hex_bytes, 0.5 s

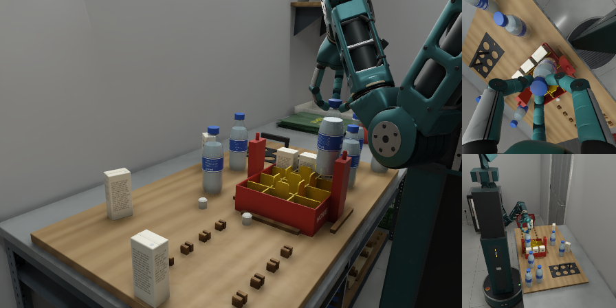R 239 146 798, 9 96 26, -33 28 -90, 23, tips 0 -18 151, 18 10 151, -17 10 151. Base. Camera 434, 1 32 95, 100 -3 0

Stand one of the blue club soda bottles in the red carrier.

7F68418F17AF8097FDDE5800800800800800800800800800800800800
